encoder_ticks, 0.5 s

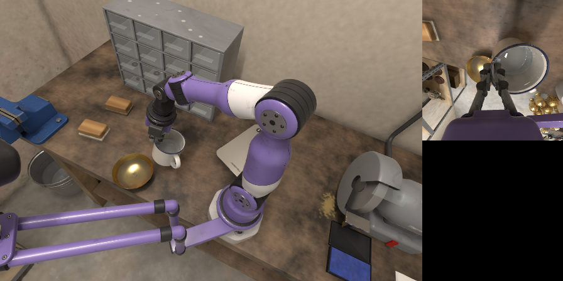R joints -30 -1 123 -6 46 65, 239 160 1005, 15 16 -98, -50 -84 -22, 4. Camera -132 191 1525, 51 -28 -82, -34 -93 11
1707,2031,3452,1985,2569,2790,4

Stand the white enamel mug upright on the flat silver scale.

1917,1938,3556,2038,2612,2754,0
